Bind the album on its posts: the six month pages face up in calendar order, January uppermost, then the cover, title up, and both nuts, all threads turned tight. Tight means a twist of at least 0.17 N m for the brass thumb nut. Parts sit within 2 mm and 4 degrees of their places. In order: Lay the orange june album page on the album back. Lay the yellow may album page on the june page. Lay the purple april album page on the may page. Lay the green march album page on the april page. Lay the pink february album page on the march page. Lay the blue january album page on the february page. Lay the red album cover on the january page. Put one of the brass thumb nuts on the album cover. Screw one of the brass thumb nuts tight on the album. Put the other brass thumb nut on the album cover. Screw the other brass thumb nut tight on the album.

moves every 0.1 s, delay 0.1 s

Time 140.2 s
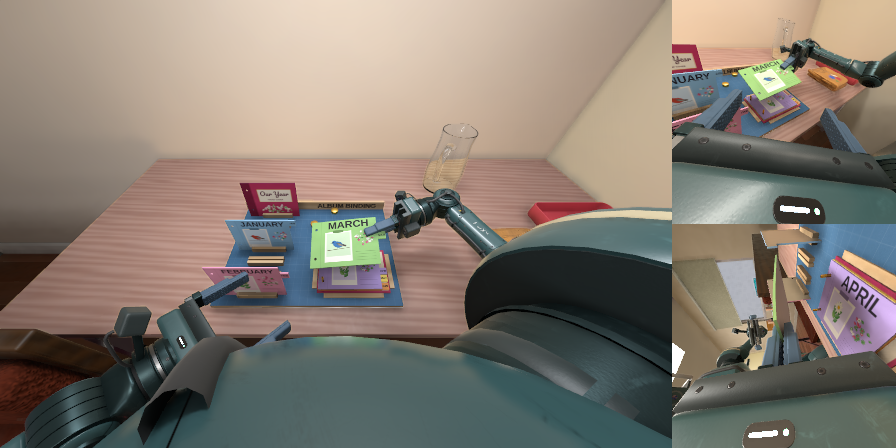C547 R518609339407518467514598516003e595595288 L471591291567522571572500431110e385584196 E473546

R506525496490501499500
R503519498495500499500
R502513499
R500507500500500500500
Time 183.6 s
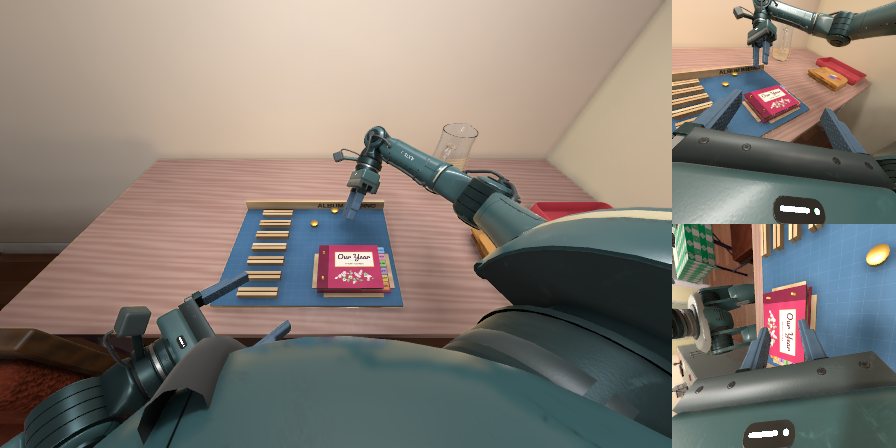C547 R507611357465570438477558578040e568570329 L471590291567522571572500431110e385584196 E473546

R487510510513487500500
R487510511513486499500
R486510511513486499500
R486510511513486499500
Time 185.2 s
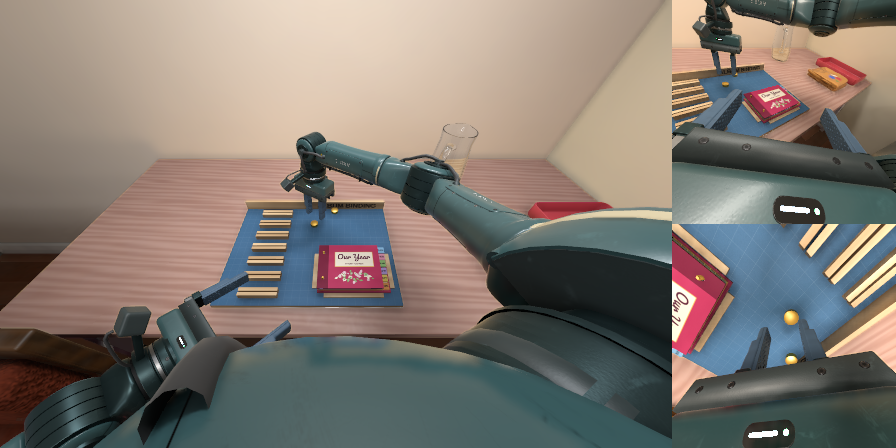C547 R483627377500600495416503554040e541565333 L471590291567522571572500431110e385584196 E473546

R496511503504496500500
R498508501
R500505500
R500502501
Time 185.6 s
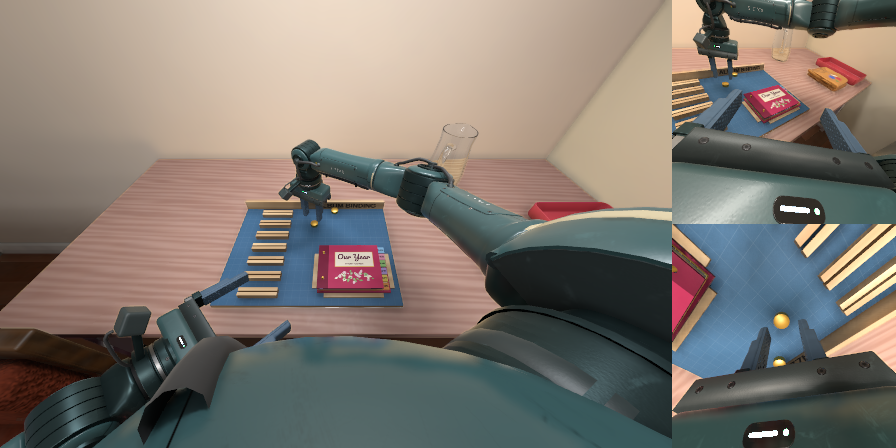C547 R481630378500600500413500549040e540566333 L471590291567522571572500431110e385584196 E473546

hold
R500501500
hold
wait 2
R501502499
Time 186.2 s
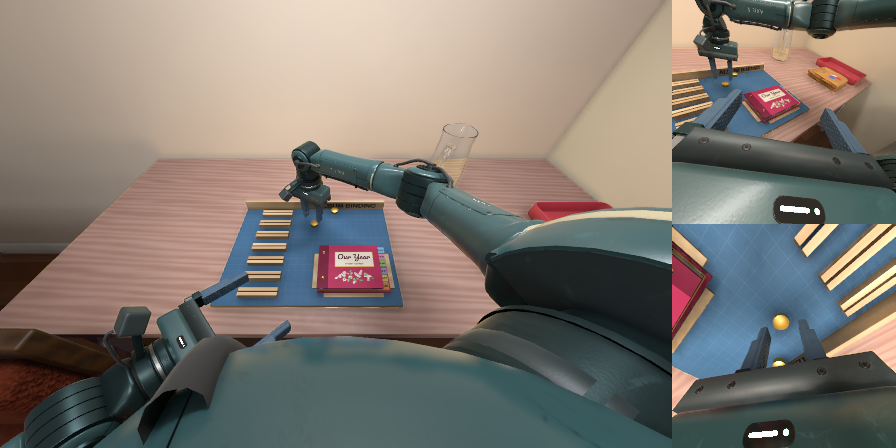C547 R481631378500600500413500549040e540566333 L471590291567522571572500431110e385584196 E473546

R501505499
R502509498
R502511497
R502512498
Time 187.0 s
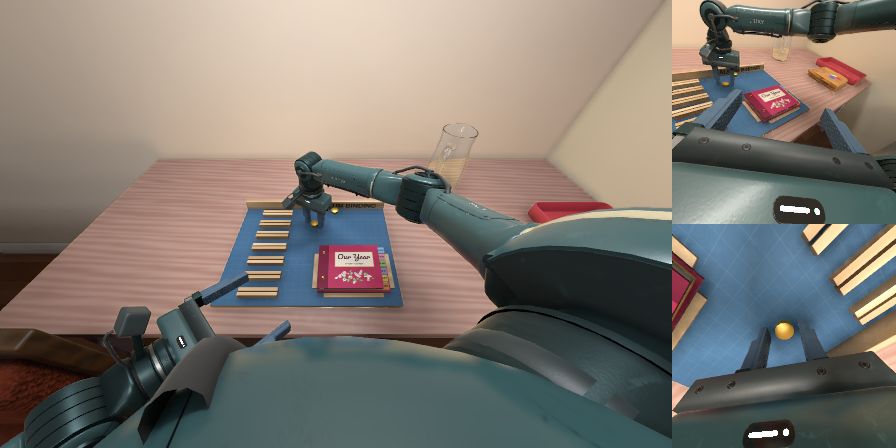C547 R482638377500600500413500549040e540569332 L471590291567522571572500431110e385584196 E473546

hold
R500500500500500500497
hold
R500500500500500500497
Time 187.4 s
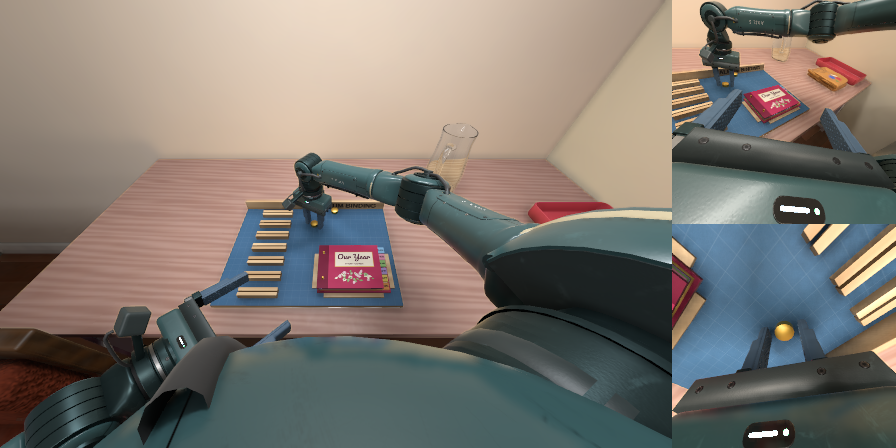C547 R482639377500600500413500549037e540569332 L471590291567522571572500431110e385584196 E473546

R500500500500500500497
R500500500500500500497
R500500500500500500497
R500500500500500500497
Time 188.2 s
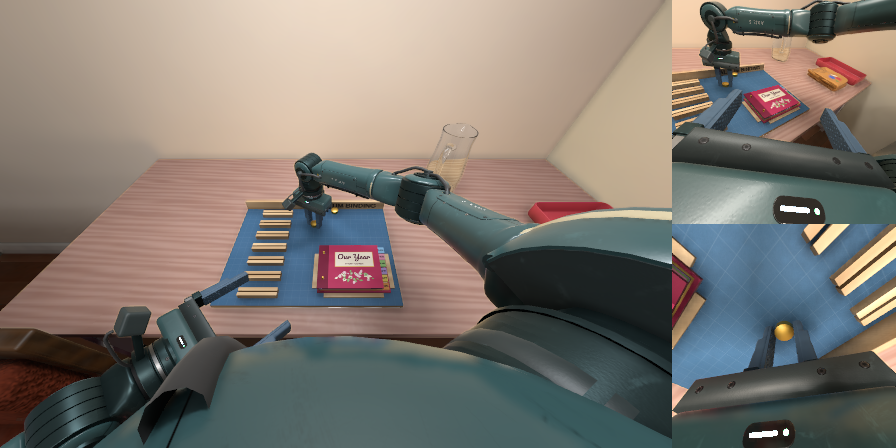C547 R482639377500600500413500549024e540569332 L471590291567522571572500431110e385584196 E473546

R500500500500500500497
hold
R500500500500500500497
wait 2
R500495500
R500489499
R500480499
R501474497
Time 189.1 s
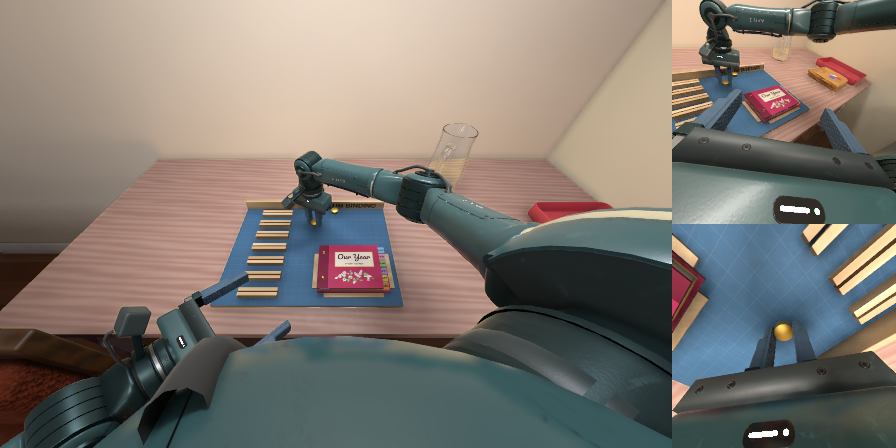C547 R482636377500600500413500549024e541568332 L471590291567522571572500431110e385584196 E473546

R503475489
R506481478
R510489467
R512495459
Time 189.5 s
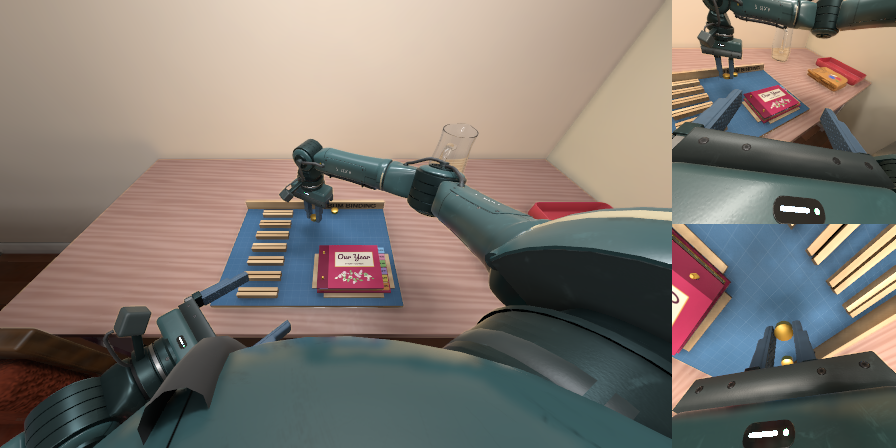C547 R483627372500600500413500549024e547566333 L471590291567522571572500431110e385584196 E473546

R512498455
R512499456
R511501460e521508493
R509504467
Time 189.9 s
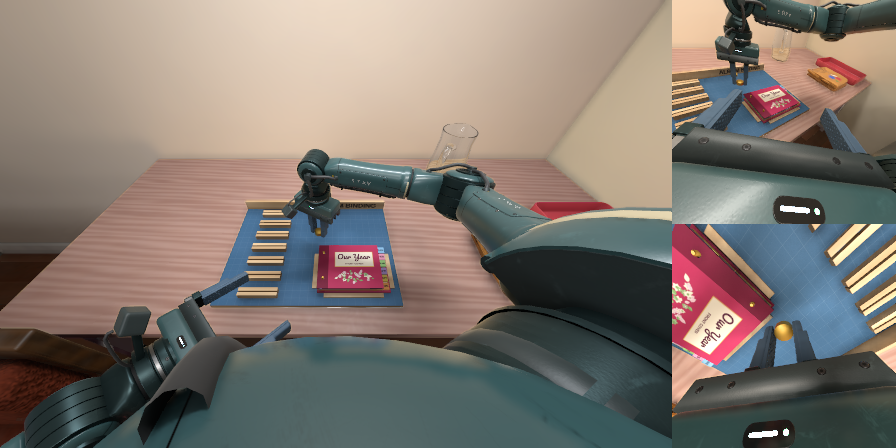C547 R488625354500600501413500549024e560568332 L471590291567522571572500431110e384584196 E473546

R505506480
R503508490
R501507496
R500504499
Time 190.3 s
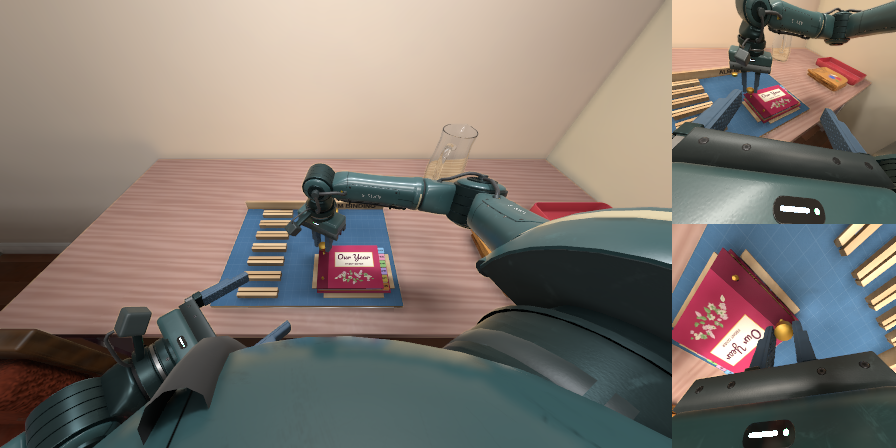C547 R491628344500600500413500549024e565571330 L471591291567522571572500431110e385584196 E473546

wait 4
R500500500
hold
hold
R500501500
hold
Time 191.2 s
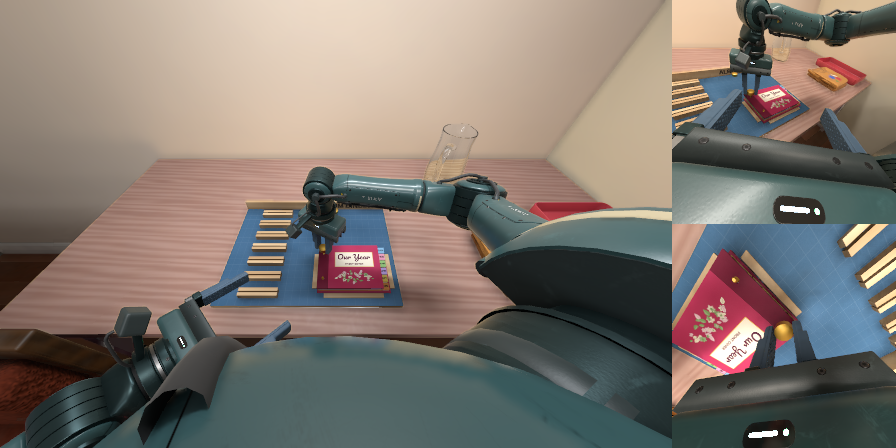C547 R491628344500600500413500549024e565571330 L471591291567522571572500431110e385584196 E473546

R501502499
R501503499
R500504499
R500504500
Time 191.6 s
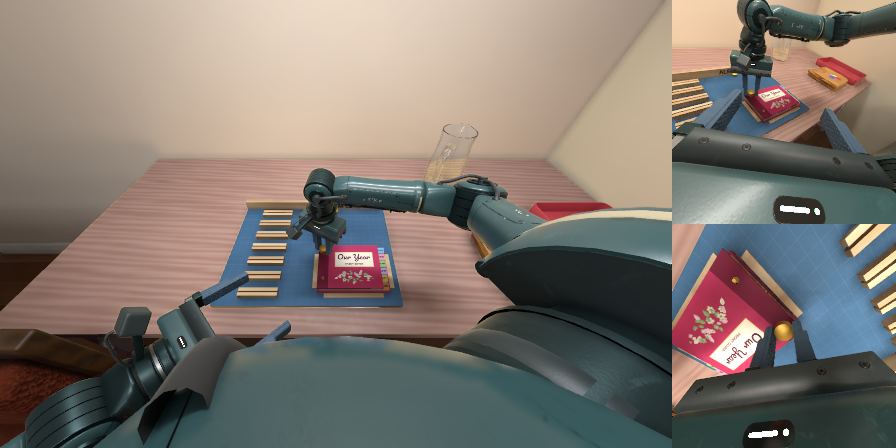C547 R491629344500600500413500549024e565571329 L471591291567522571572500431110e385584196 E473546

R500504500
R500504500
R500503500
hold
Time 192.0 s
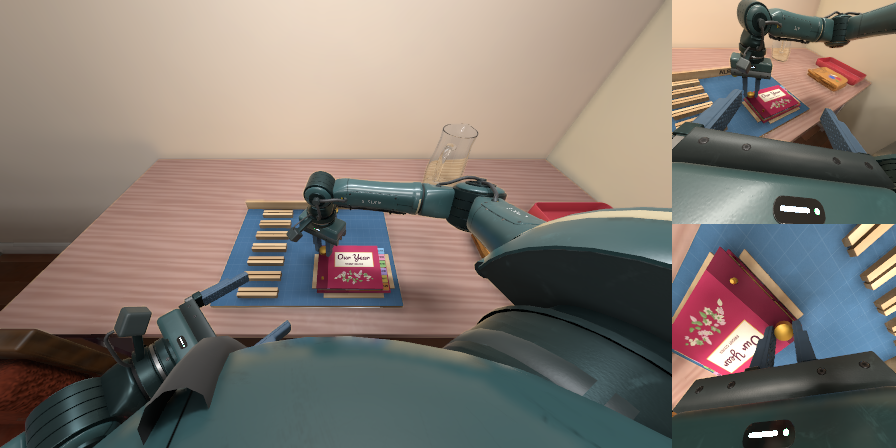C547 R491631344500600500413500549024e565572329 L471591291567522571572500431110e385584196 E473546

R500502500
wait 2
R500502500500510500500
R500502500500523500500
R500502500500537500500
R500502500500547500500
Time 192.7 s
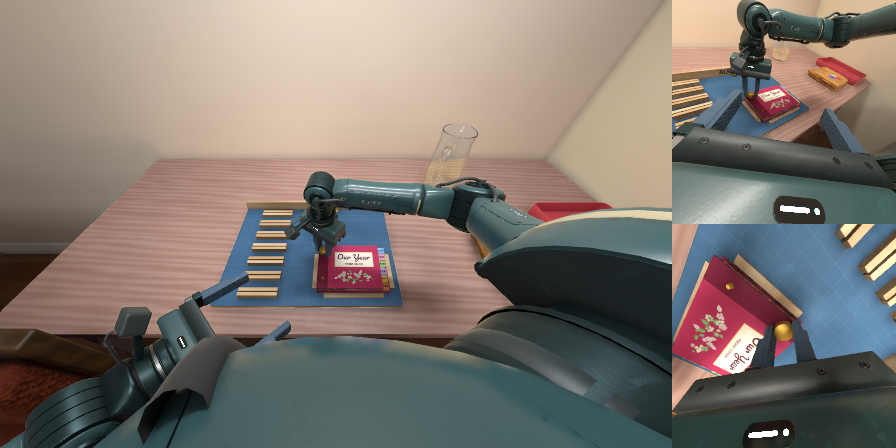C547 R492632345500600500427500568024e565574328 L471591292568522570571500430110e383584198 E473546

R500502500500552500500
R500502500500553501500
R500502500500553501500
R500502500500553500500
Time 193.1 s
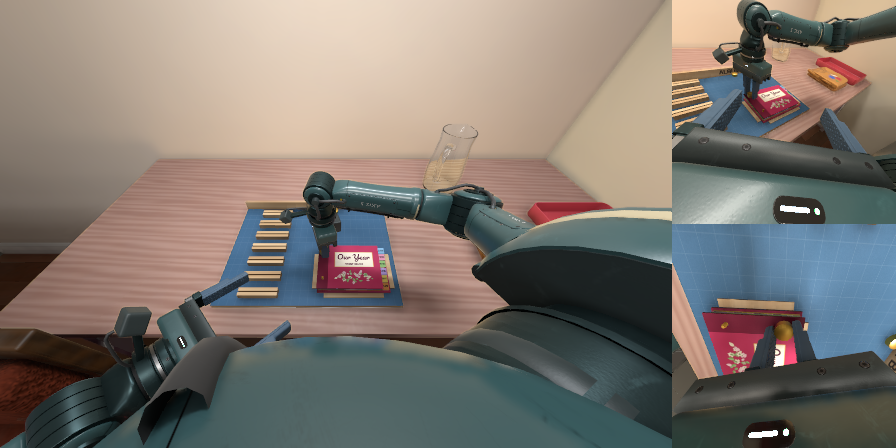C547 R492632345500600500491500600024e565578326 L471591292568522570571500430110e383584198 E473546

R500502500500553500500e497514492
R500502500500554500500
R500502500500554501500
R500502500500553501500
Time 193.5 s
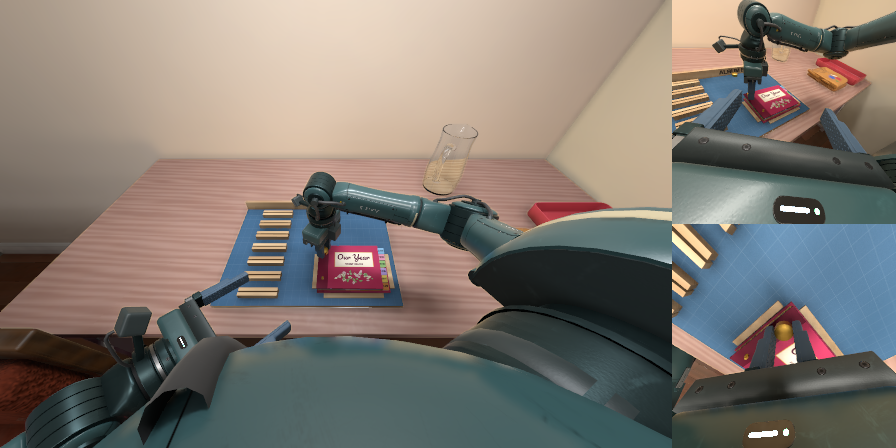C547 R492632345500600500555500583024e564582324 L471591292568522570571500430110e383584198 E473546

R500502500499553500500
R500502500499554500500
R500502500500553500500
R500502500500553501500
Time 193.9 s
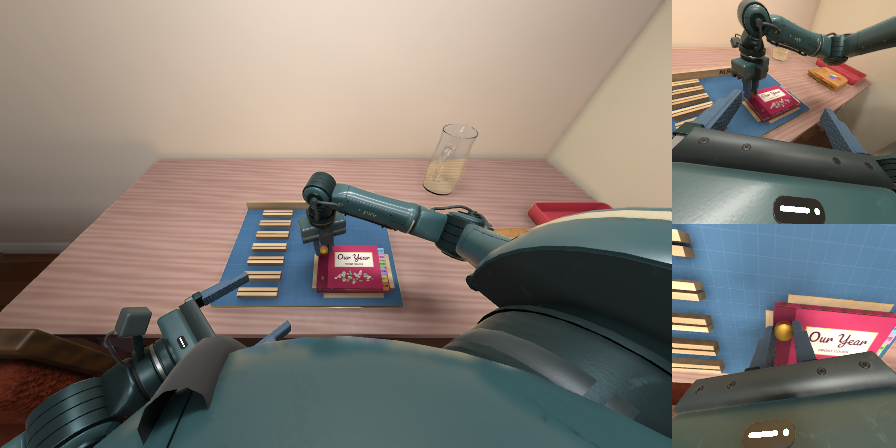C547 R492632345500600500598500522024e562586321 L471591292568522570571500430110e383584198 E473546

R500502500500553501500e499507495
R500502500500553500500e500501499
R501502500499554500500e500500500
R501502500499553501500e502499501
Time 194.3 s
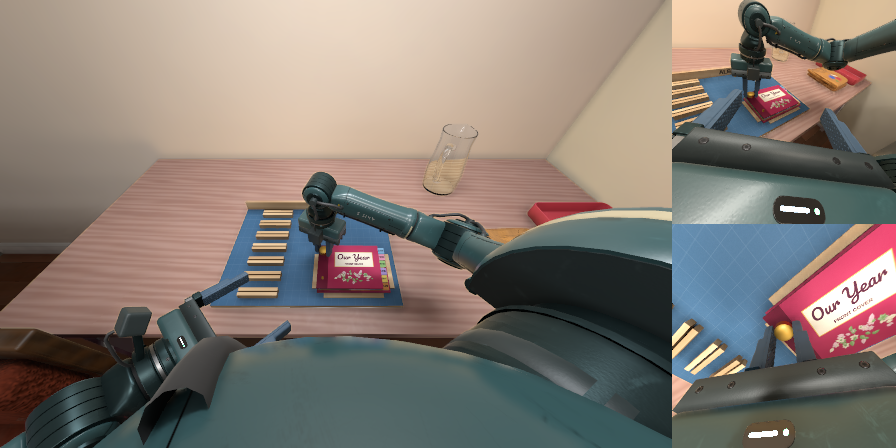C547 R492632345500600500580500440024e561589319 L471591292568522570571500430110e383584198 E473546

R501502500500553500500
R501502500500552500500
R500502500500542500500
R501502500499531500500
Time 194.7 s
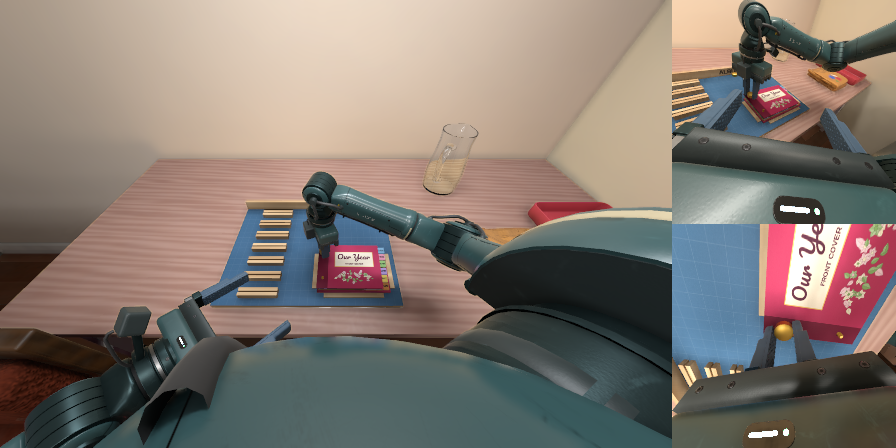C547 R491631344500600500520500402024e560591318 L471590291567522571572500431110e385584196 E473546

R501502500499517500500
R501502499500507500500
hold
hold
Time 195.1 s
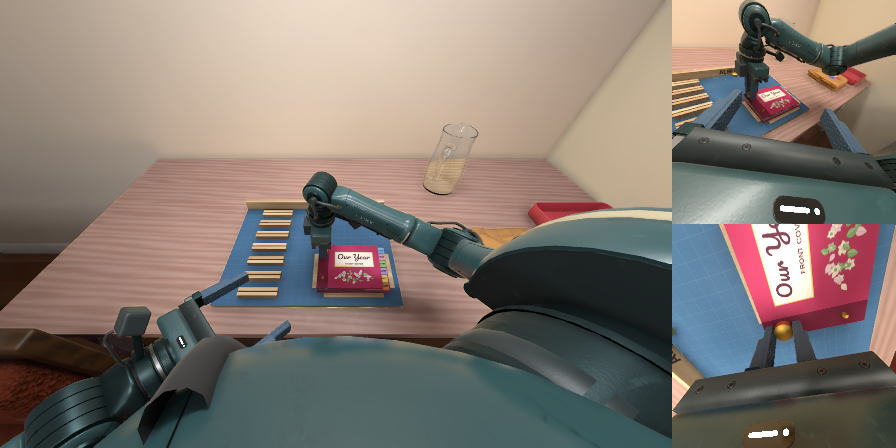C547 R492632345500600500498500400024e559593317 L471591292568522570571500430110e383584198 E473546

R501502500500500500511
hold
hold
hold
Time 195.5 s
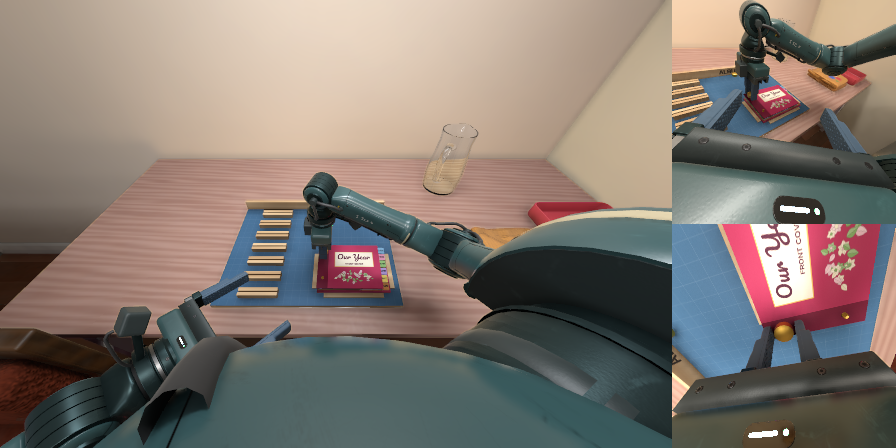C547 R491631344499600500499500400035e559592317 L471590291567522571572500431110e385584196 E473546

hold
hold
R500500500500489499500
R499500500500476499500
R499500500500462500500
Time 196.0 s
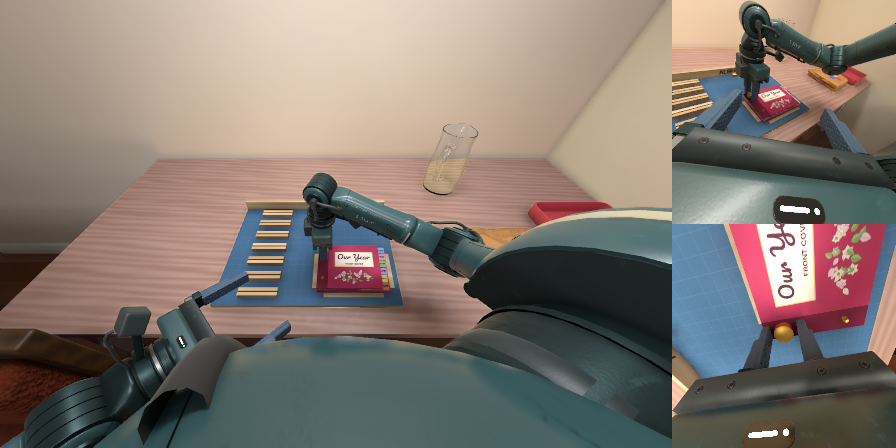C547 R491632344500600500516500401035e559591318 L471590291567522571572500431110e385584196 E473546

R500499500500453500500
R500499500500448500500
R500500500500447500500
R500500500500446500500
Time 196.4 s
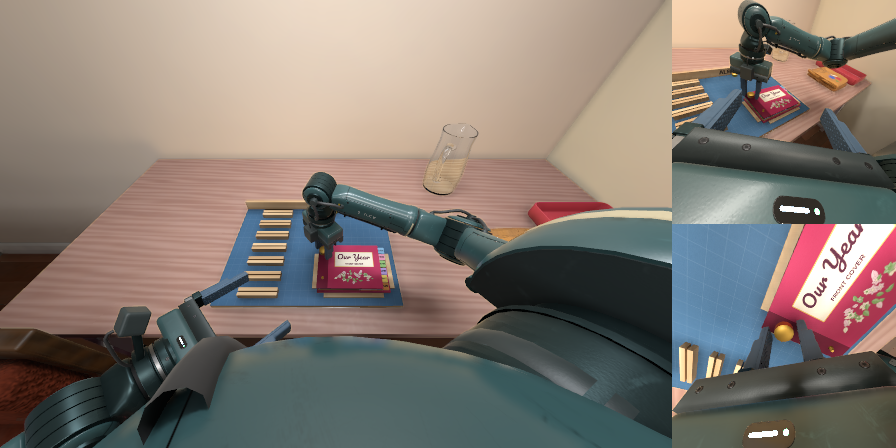C547 R491631344500600500577500436035e562585322 L471590291567522571572500431110e385584196 E473546

R500500500500446500500
R500499500500447500500
R500500500500447500500
R500500500501446500500
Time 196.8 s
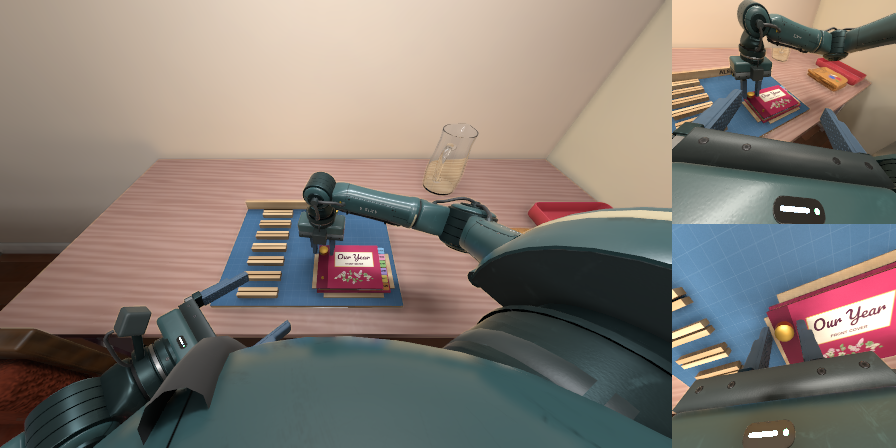C547 R491631344500600500600500509035e563580325 L471590291567522571572500431110e385584196 E473546

R499500500501446500500
R499499500500446500500
R500500500500446499500
R500500500500446499500
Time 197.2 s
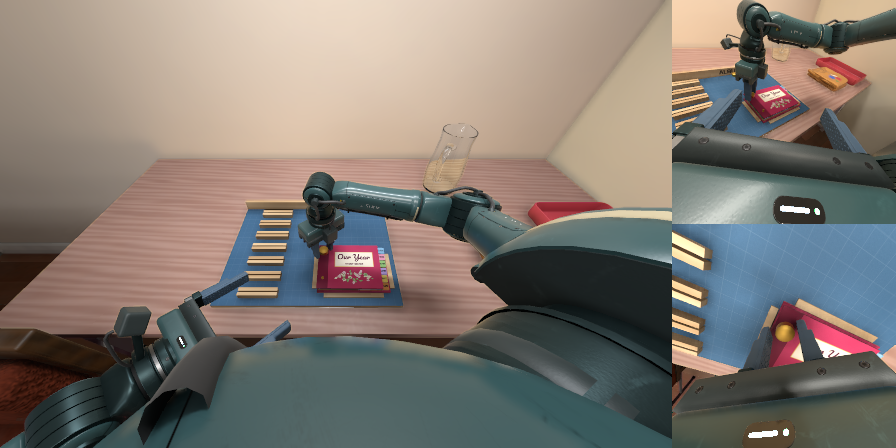C547 R491631344500600500572500570035e564577327 L471590291567522571572500431110e385584196 E473546

R500500500500446500500
R500500500500447500500
R500499500500446500500
R500499501500447500500
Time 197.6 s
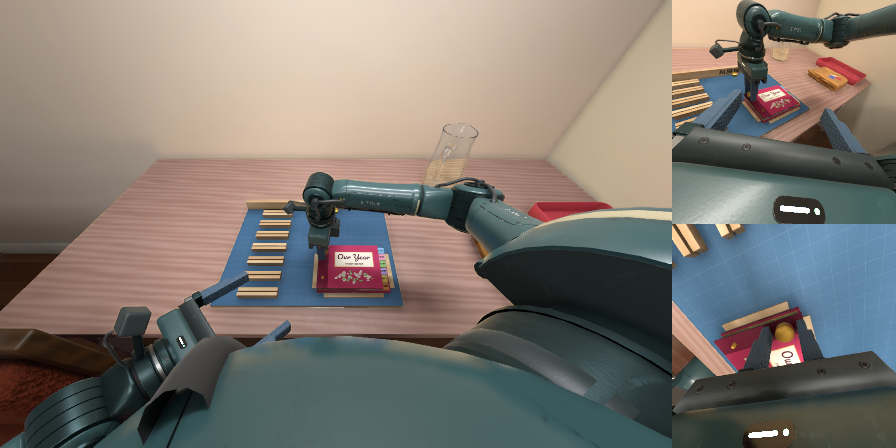C547 R491631344500600500491500600035e564572329 L471590291567522571572500431110e385584196 E473546

R499500500500447500500
R499500500501447500500
R500500500500446500500
R500499500500446500500
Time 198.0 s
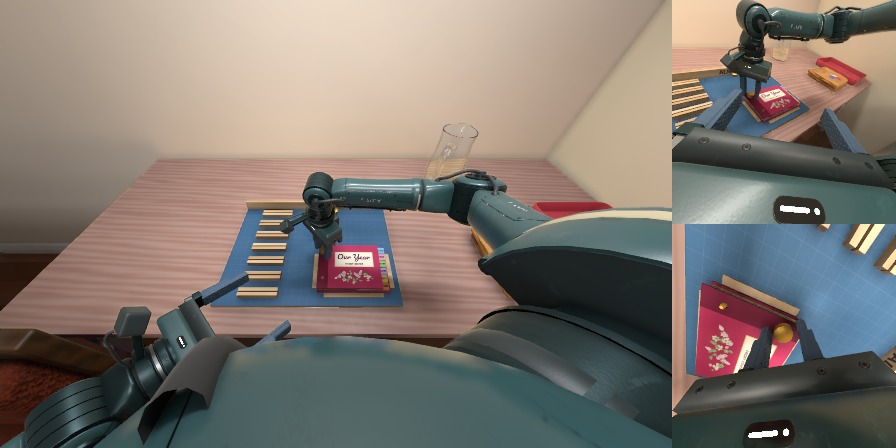C547 R491631344500600500424500565035e564568331 L471590291567522571572500431110e385584196 E473546

R500500500500446499500
R499500500500446500500
R499500500500446500500
R500499501501447500500
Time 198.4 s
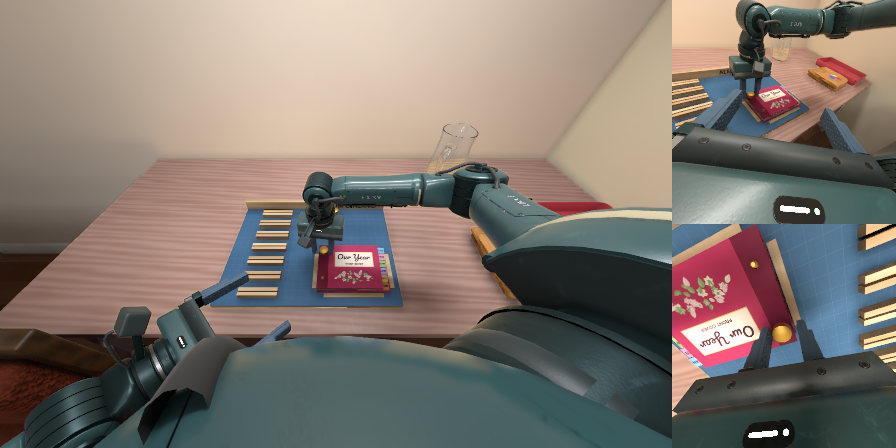C547 R491631344500600500400500501035e564566332 L471590291567522571572500431110e385584196 E473546

R500500500501447499500
R500500500500447499500
R500500500500448500500
R500500500500457500500
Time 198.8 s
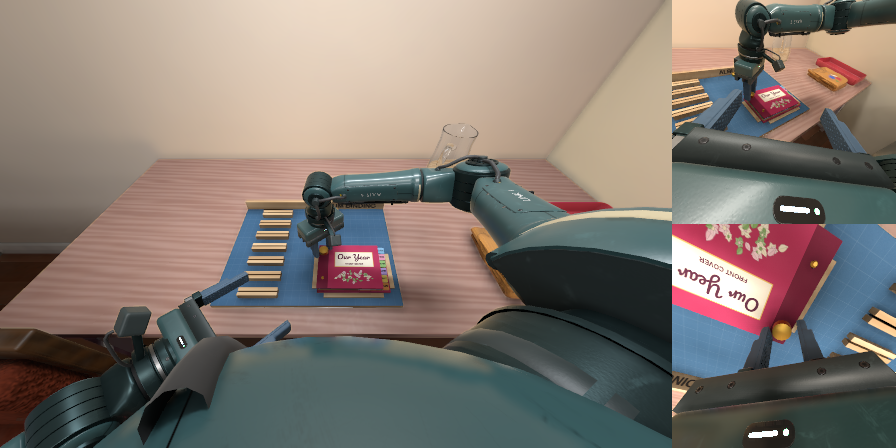C547 R491631344500600500434500425035e564562333 L471590291567522571572500431110e385584196 E473546

R500500500500469500500
R500500500500483500500
hold
hold
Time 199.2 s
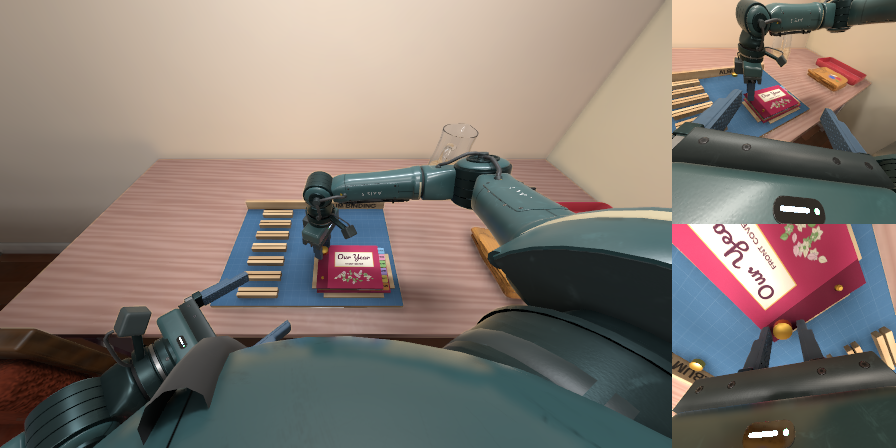C547 R491631344499600500459500409035e564561333 L471590291567522571572500431110e385584196 E473546

hold
R501500500500501500497
R502500500
R502500500500500500497
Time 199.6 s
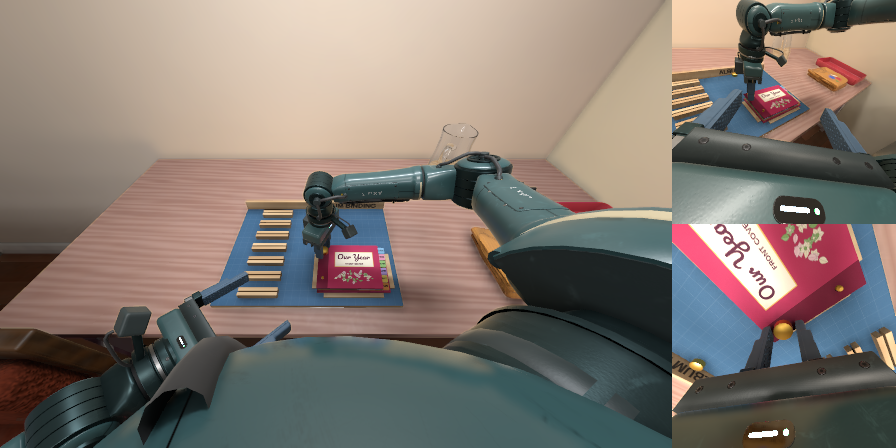C547 R491631344499600500459500409032e564561333 L471590291567522571572500431110e385584196 E473546

R500500500500501500500
R500500500500511500497
R500500500500523500500
R500500500500537500497
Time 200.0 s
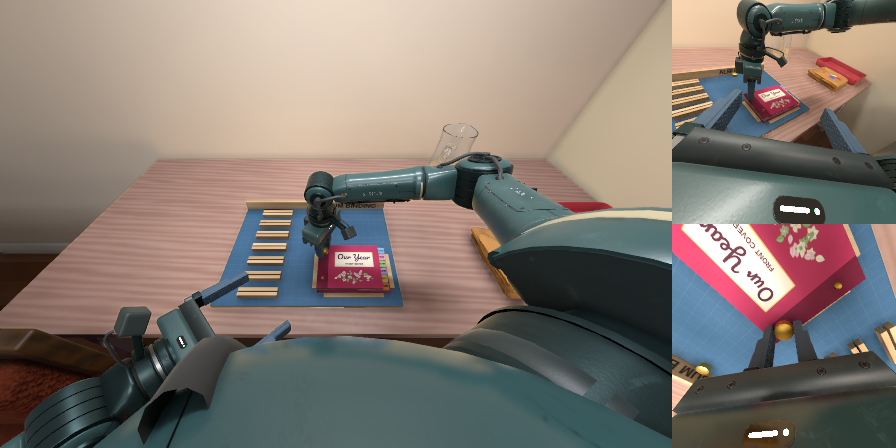C547 R491631344500600500444500417026e564562333 L471590291567522571572500431110e385584196 E473546

R500500500499547500500
R500500500499552500497
R500500500500554500500
R499500500500554500500
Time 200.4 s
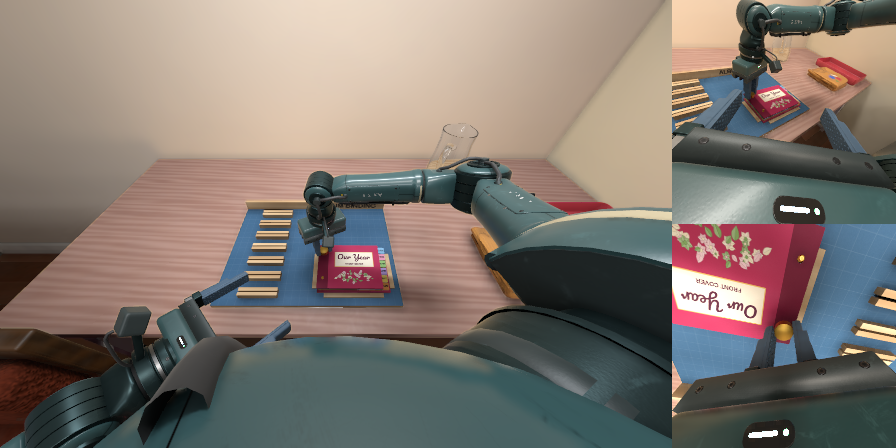C547 R491631344500600500406500465024e564564333 L471590291567522571572500431110e385584196 E473546

R499500500500554501497
R499500500500554501500
R500500500500554501500
R500500500500555501500
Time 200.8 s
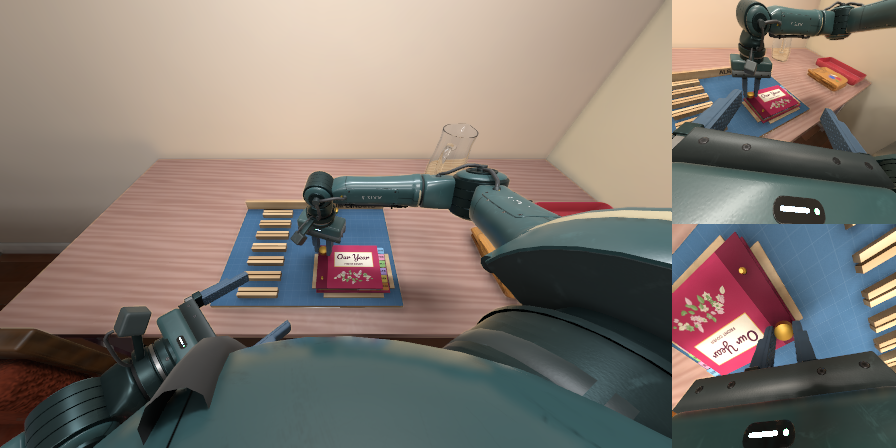C547 R491631344500600500414500550024e564567331 L471590291567522571572500431110e385584196 E473546

R500500500500554501500
R499500500500554500500
R499500500500554500500
R499500500500555501500
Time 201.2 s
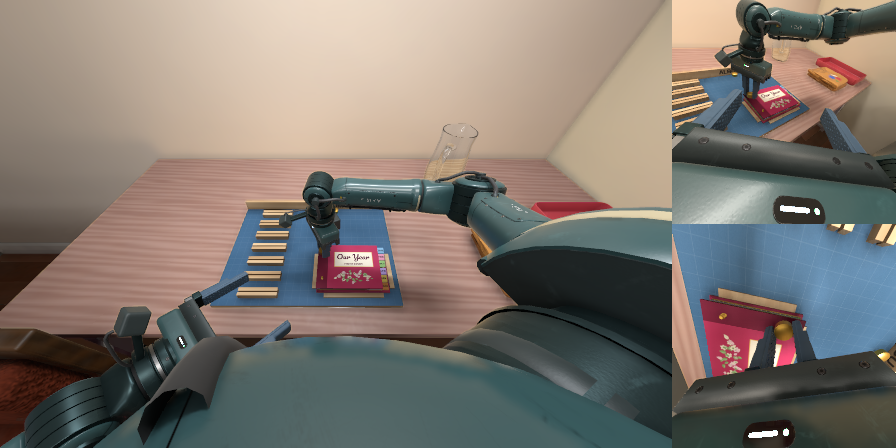C547 R491631344501600500465500594024e564570330 L471590291567522571572500431110e385584196 E473546

R499500500500555501500
R499500500500554501500
R499500500500554501500
R499500500500554501500
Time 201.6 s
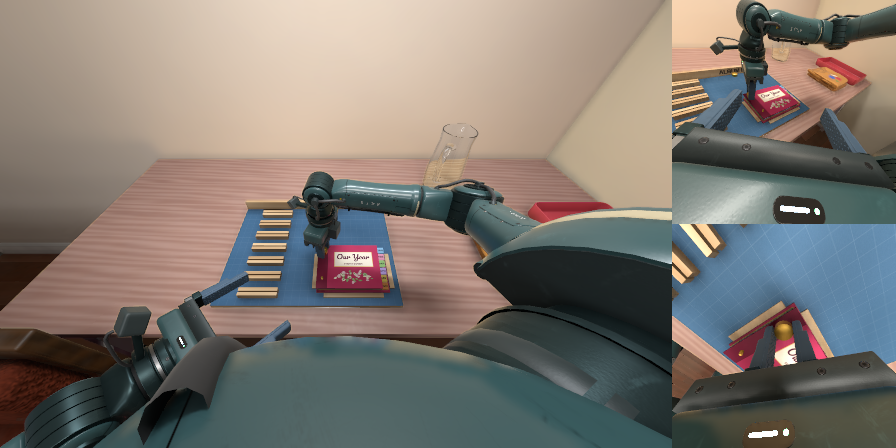C547 R491631344500600500551500586024e564574328 L471590291567522571572500431110e385584196 E473546

R499500500500554501500
R499500500500553501500
R499500501499554501500
R499500501499554501500
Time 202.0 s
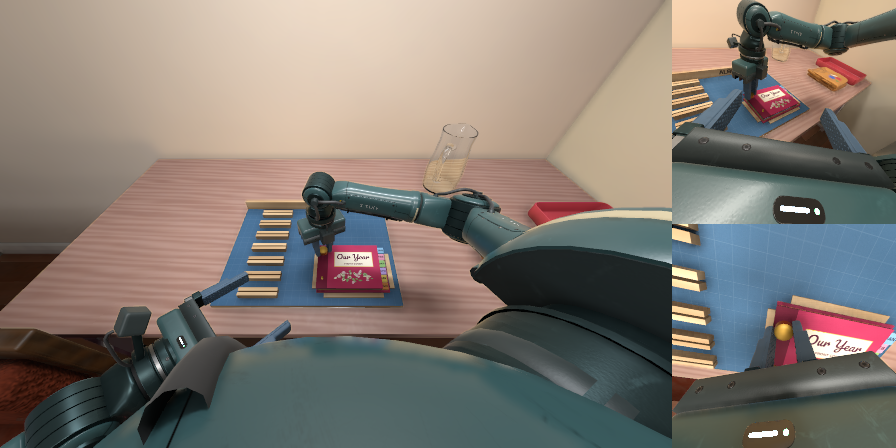C547 R491631344500600500597500525024e563579326 L471590291567522571572500431110e385584196 E473546

R499500501500554500500
R500501501500554500500
R500501501500554501500
R500501501500554501500
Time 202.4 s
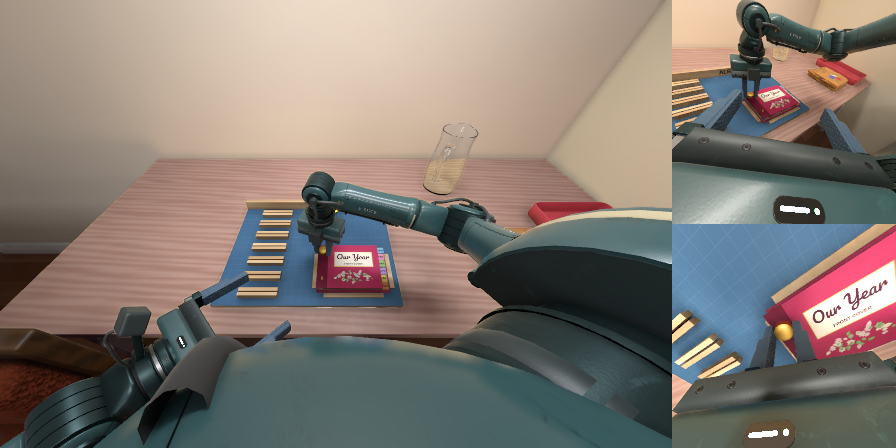C547 R491631344500600500591500458024e562582324 L471590291567522571572500431110e385584196 E473546

R500501500500554500500
R500501500500554500500e493515489
R500501500500552500500
R500501500500543500500
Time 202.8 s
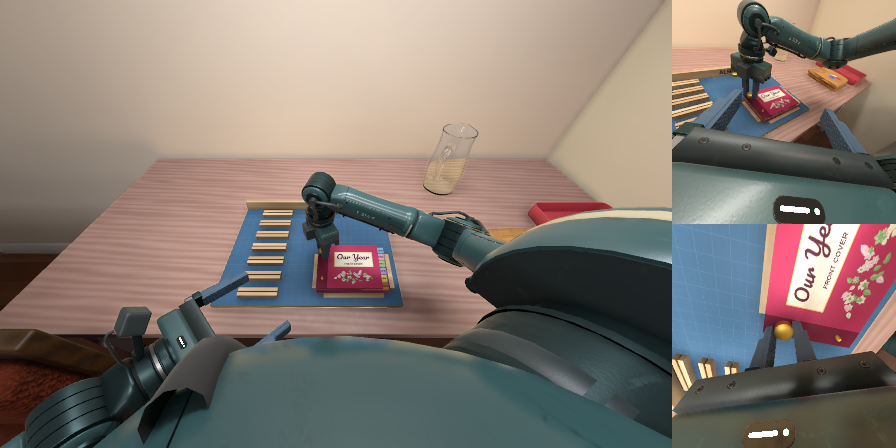C547 R491631344500600500526500403024e560589319 L471591291567522571572500431110e385584196 E473546

R500501500500532500500
R500501500500517500500
R500501500500506500500
hold
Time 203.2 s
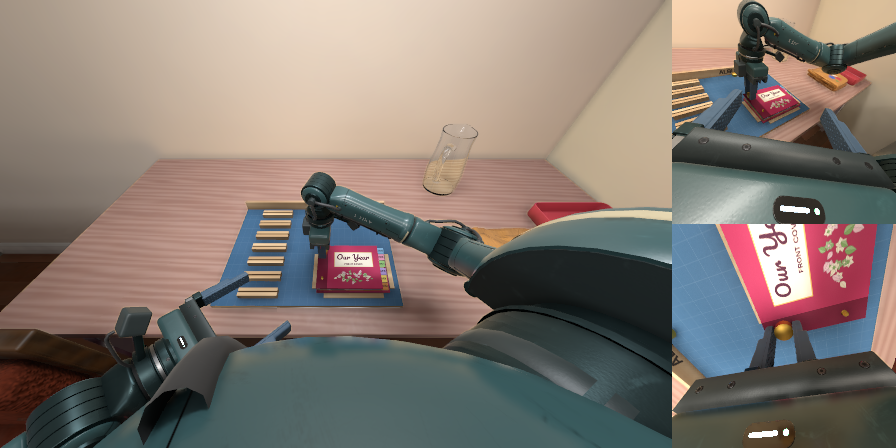C547 R491631344500600500496500400024e559591318 L471591291567522571572500431110e385584196 E473546

hold
R500501500500500500510
hold
hold
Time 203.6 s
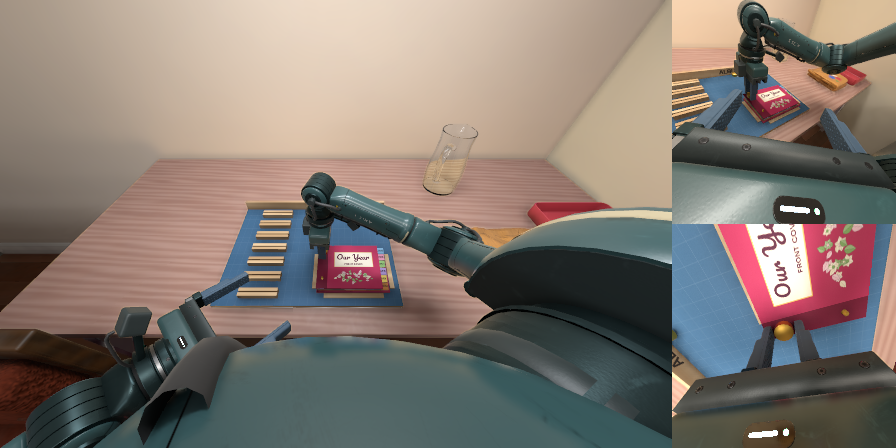C547 R491632344500600500495500400034e559591317 L471591291567522571572500431110e385584196 E473546

hold
R500499500500493500500
R500499500500483500500
R500500500500470500500
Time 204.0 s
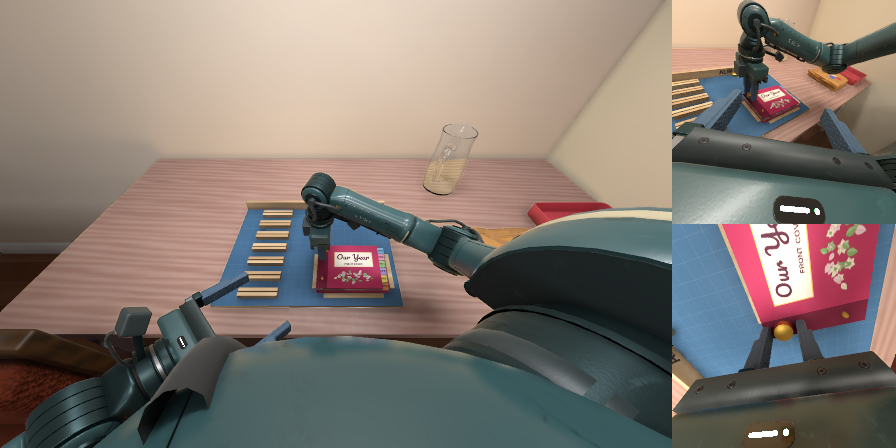C547 R491631344500600500507500400034e559590318 L471591291567522571572500431110e385584196 E473546

R500500500500457500500
R500500500500449500500
R500500500500447500500
R500500500500447500500
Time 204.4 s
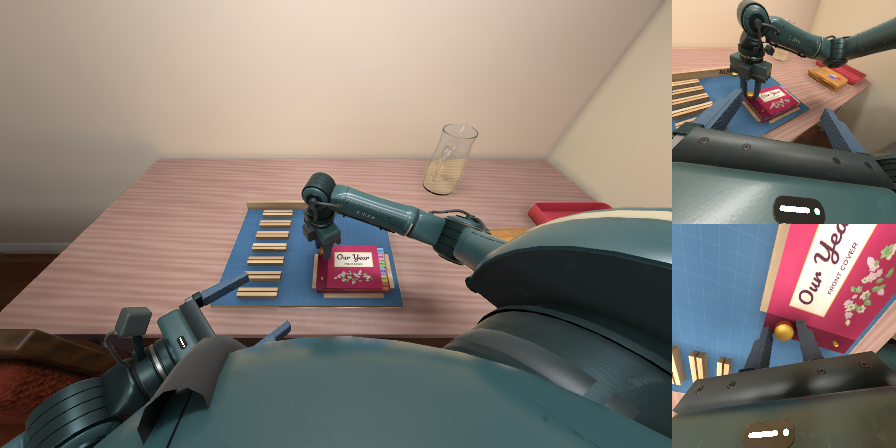C547 R491632344500600500562500421034e561587321 L471591291567522571572500431110e385584196 E473546

R500500500500447500500
R500500500500446500500
R500500500500445500500
R501500500501446500500
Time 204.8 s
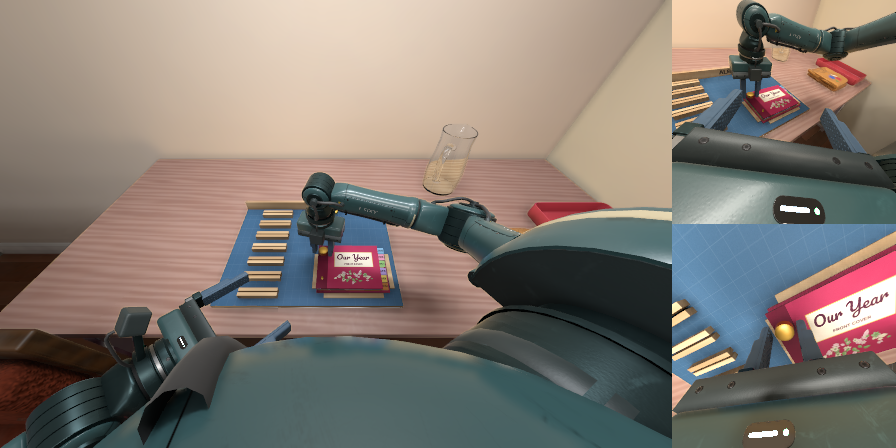C547 R491632344500600500600500497034e563580325 L471591291567522571572500431110e385584196 E473546

R500499500500446500500
R500499500500446500500
R500500501500447500500
R500500500500447500500
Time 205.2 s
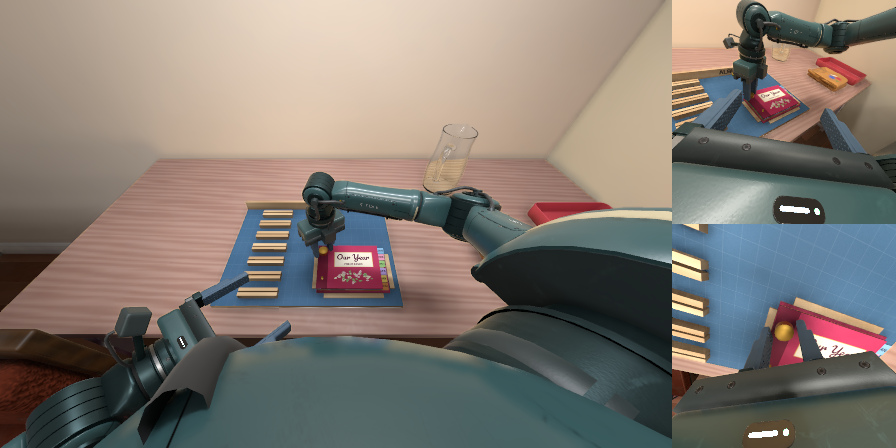C547 R491632344500600500573500568034e564576327 L471591291567522571572500431110e385584196 E473546

R500500500501445500500
R500500500501446500500
R500500500500446500500
R500500500500446499500
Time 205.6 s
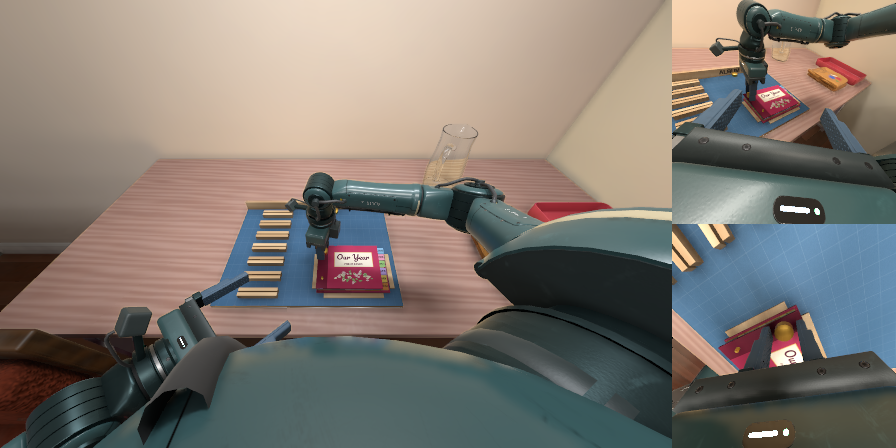C547 R491631344500600500503500600034e564572329 L471591291567522571572500431110e385584196 E473546

R500500500500446499500
R501500500500446500500
R501500500500446500500
R500500500500445500500
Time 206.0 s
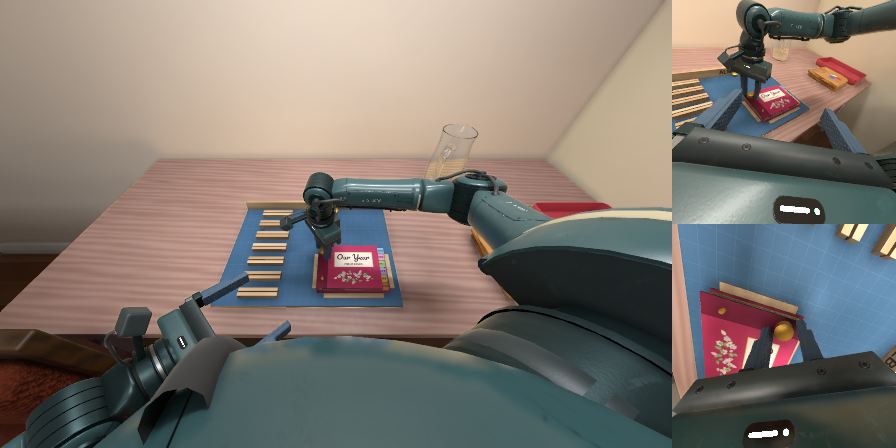C547 R491632344500600500439500579034e564569331 L471591291567522571572500431110e385584196 E473546

R500500500500446500500
R500499500500447500500
R500500500501446500500
R500500500501446500500
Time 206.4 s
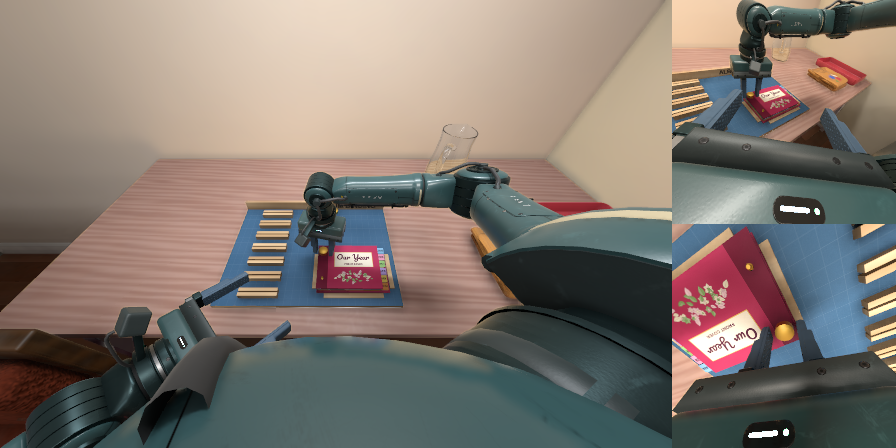C547 R491632344500600500400500502034e565565332 L471591291567522571572500431110e385584196 E473546

R500500500500447499500
R500500500500446499500
R500500500500446500500
R501500500500452500500
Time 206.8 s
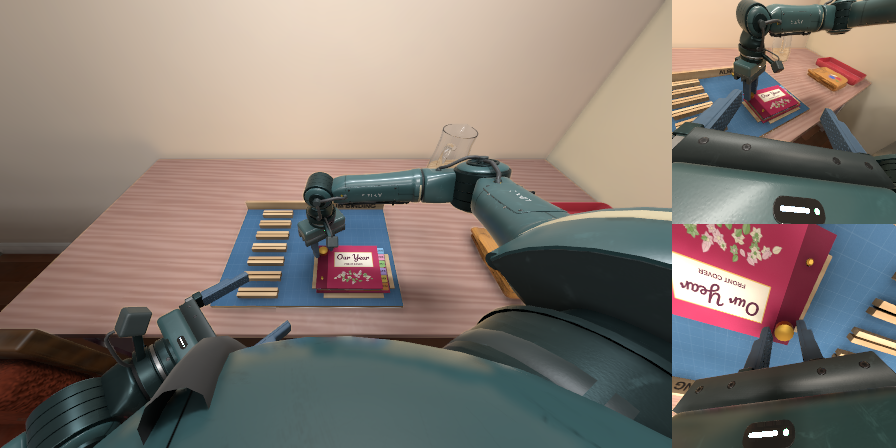C547 R491632344500600500428500431034e564562333 L471591291567522571572500431110e385584196 E473546

R500499500500462500500
R500500500500476500500
R500500500500489500500
hold
